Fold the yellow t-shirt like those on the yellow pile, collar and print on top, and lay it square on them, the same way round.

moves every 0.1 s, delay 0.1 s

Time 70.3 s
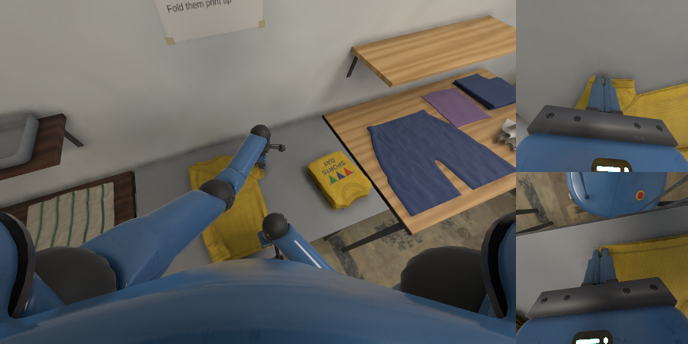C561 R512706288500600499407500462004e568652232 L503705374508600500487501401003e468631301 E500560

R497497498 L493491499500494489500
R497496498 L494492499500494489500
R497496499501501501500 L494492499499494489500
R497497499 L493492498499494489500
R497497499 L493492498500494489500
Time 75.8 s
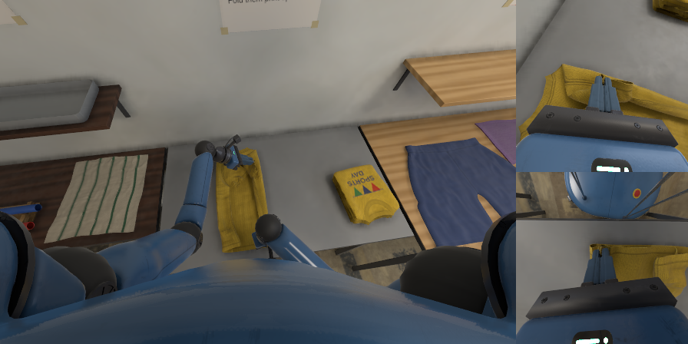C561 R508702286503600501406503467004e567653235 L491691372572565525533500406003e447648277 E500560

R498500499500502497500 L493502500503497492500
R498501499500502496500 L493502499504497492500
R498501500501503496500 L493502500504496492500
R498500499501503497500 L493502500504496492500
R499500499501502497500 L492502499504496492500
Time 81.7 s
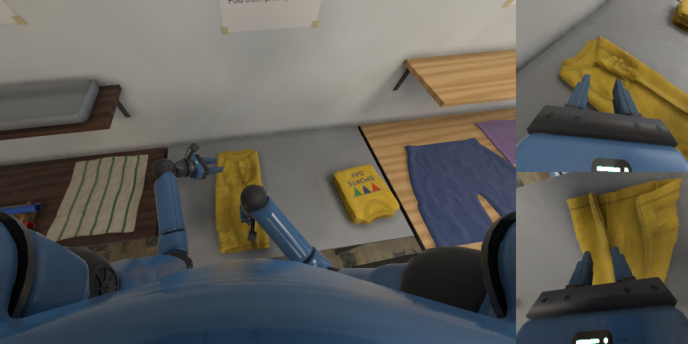C561 R497691304500600500401500487036e551654249 L457683363564561547559500419042e442653259 E500560

B510496516
B519494531
B525492540
B524492539
B517494528
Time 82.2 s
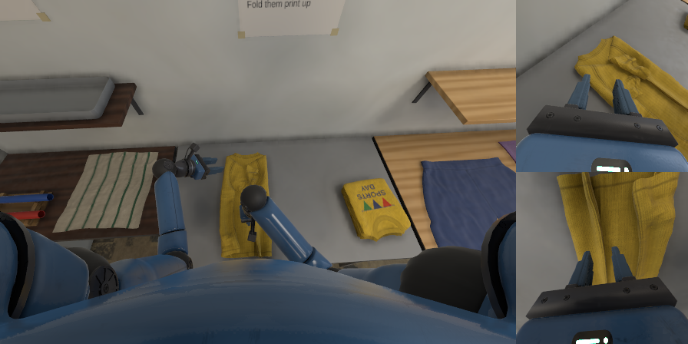C561 R496691304500600500401500487036e550654249 L457683362564561546559500419042e442653258 E500560

L500499498 B507498512
hold
hold
hold
hold
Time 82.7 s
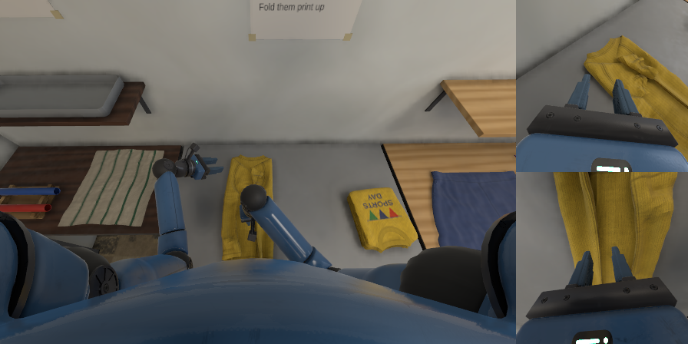C560 R497691305500600500401500487036e551654251 L457683363564561547559500419042e442653260 E500560

R501501503
hold
hold
hold
hold
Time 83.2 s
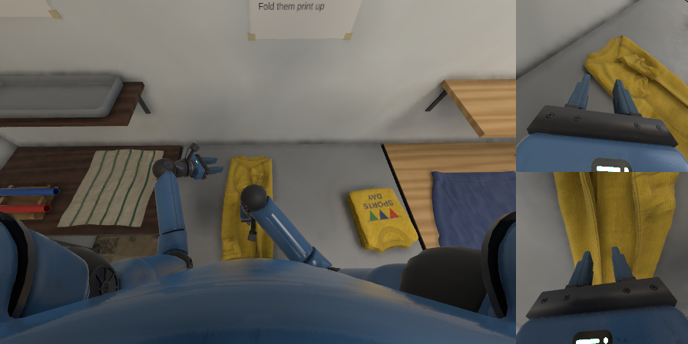C561 R497691304500600500401500487036e551654249 L457683363564561547559500419042e442653259 E500560

R501500503500498500500 L500500500500501501500
R503500506500496500500 L500500501500503502500
R504499509500494500500 L499500501501504502500
R505499511500493500500 L499500501501505503500
R506499513500491500500 L499499501500505503500
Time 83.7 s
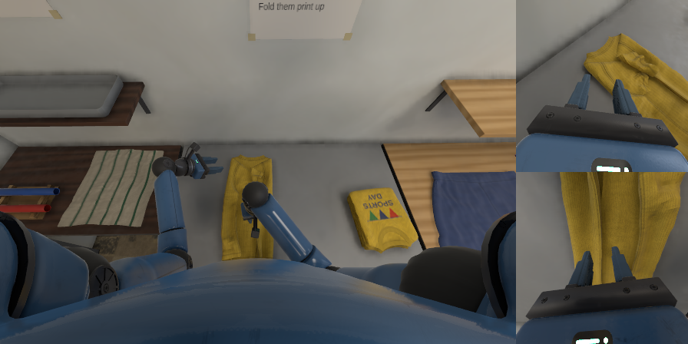C561 R498691308500600500402500478036e550654251 L457683363564563543554503416042e441653261 E500560

R507499516500489500500 L499499501500506504500
R507499519500487500500 L498500501501507505500
R508499520500486500500 L498500501501508505500
R509499520500485500500 L498499502501509505500
R508499521501485500500 L498500501501510506500
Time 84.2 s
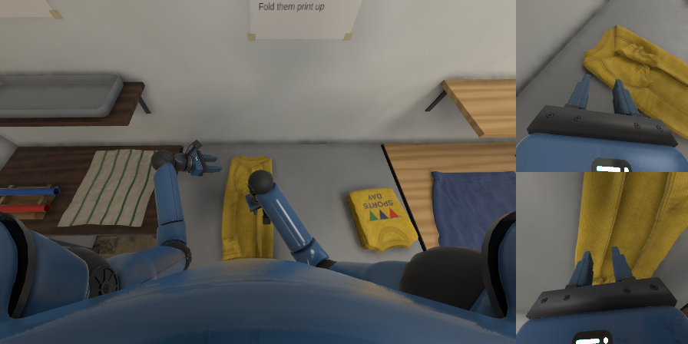C561 R502691318500600499411500455036e547653255 L456683364564568535541508409042e440651266 E500560

R508500521501485500500 L498500501502510507500
R507500520500485500500 L498500501502511507500
R506499519500485500500 L497499502501512507500
R506499519501484500500 L496499502501513508500
R506500519501484500500 L496500502502513509500
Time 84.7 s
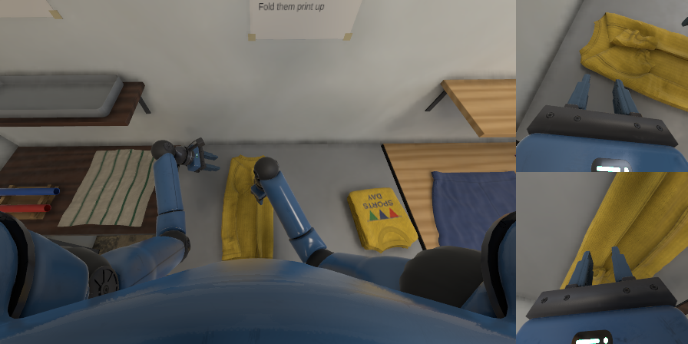C561 R506691329500600500428500430036e545652262 L454683364561576523518515403042e439649274 E500560

R506500518500485499500 L496500502502514509497
R505499518500485499500 L496500502502515509497
R504500518500485500500 L496500502502515509500
R504501519500484500500 L496500502502515509500
R504502520500484500500 L495500502502515510500
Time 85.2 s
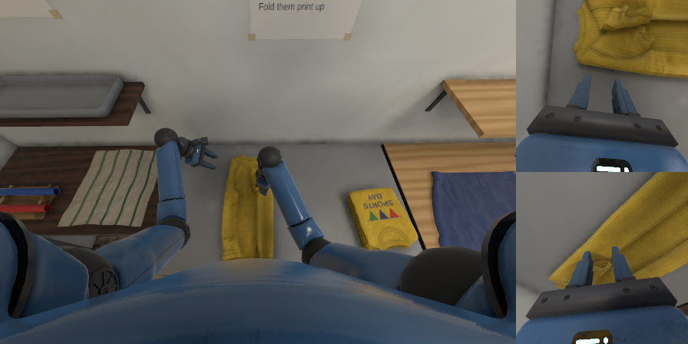C561 R509691340500600500452500412036e543650270 L452683366551585510488519403039e438646282 E500560

R503503520500484500500 L495500502502515510500
R503503519501484500500 L496501502502515510500
R503504518501484500500 L495501502502515510500
R503505516500484500500 L495500502502515509500
R502506513500484500500 L496500502502515507500
